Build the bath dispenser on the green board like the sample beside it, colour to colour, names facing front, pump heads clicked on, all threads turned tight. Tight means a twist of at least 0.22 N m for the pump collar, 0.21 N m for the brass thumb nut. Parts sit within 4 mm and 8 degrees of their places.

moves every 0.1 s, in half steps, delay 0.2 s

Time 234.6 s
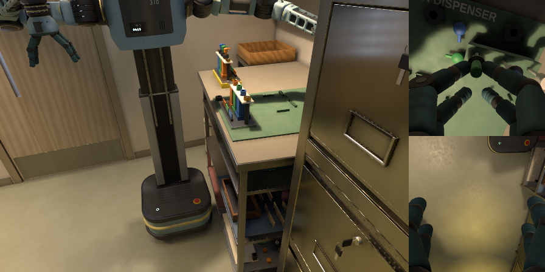C531 R369550465500600500597500522112t519434631i519566631m481566631r481434631e312519510 L619605508510599504539500408009t518512632i519486631m481487631r481513631e562527558

Lm500505500r500495500
Lm500505500r500495500
Lt500495499i500506498m500505498r500496498
Lt500490496i500515494m500512493r500488493
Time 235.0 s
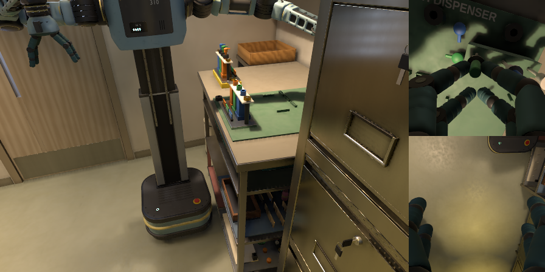C531 R369550465500600500597500522112t519434631i519566631m481566631r481434631e312519510 L619605508510599504539500408010t518511631i519485631m481492631r481508631e562527558

Lt500485493i500522490m500520488r500481488
Li500523489m500520488r500480488
L499494501t500486493i500523489
L499488501
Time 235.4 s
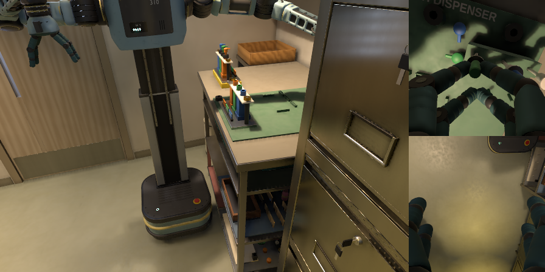C531 R369550465500600500597500522112t519434631i519566631m481566631r481434631e312519510 L619605508510599504539500408006t518509631i519487631m481495630r481506630e562527558

L499468501
L497444503
L496416501500498500500
L494396503
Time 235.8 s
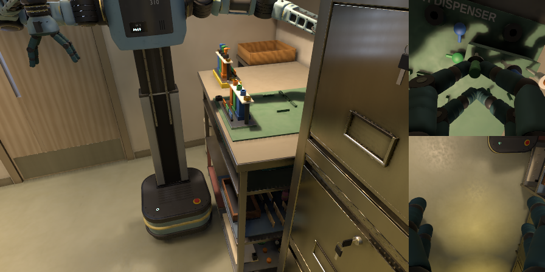C531 R369550465500600500597500522112t519434631i519566631m481566631r481434631e312519510 L619603507510599504539500408006t518509630i519487631m481495630r481505630e562527558

L479392502499486501500
L455402504497470503500
L419420506496444504500
L381440508496418504500
